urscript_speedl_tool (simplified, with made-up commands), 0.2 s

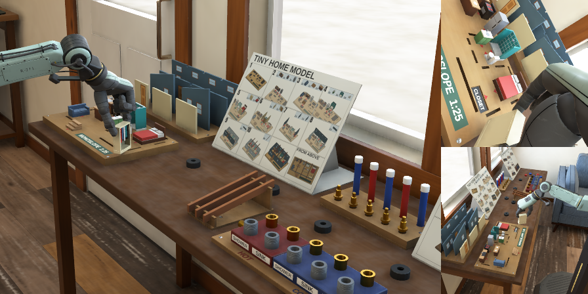R -262 629 1807, 25 96 -9, 40 -2 92, 33, tips 20 21 149, 19 91 150, 8 54 76, -14 51 67. Base. Camera 721, 1 36 93, 100 -2 0

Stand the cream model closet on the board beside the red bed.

speedl(in_tool([0.026, 0.042, -0.009, -0.17, 0.02, -0.69]), a=5)
rq_move(216)
set_thumb([0.000, 0.000, 0.000])
set_index([0.000, 0.000, 0.000])
set_middle([0.000, 0.000, 0.000])
set_ring([0.000, 0.000, 0.000])
set_base([0.000, 0.000, 0.00])
